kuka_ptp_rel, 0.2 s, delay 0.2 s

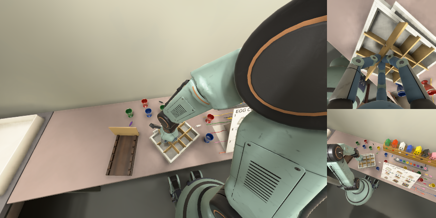R joints -24 10 138 -13 24 95, 270 126 82, 2 -2 -100, 51 -86 3, 0, tips 0 -9 146, 4 4 145, -6 4 145. Torso joints 246. Base. Camera 47 197 685, 59 -11 -80, -18 -98 0

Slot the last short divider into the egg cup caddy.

PTP_REL {A1 0.08, A2 1.75, A3 0.27, A4 -1.20, A5 -2.00, A6 1.22}
GRIP(39.9)
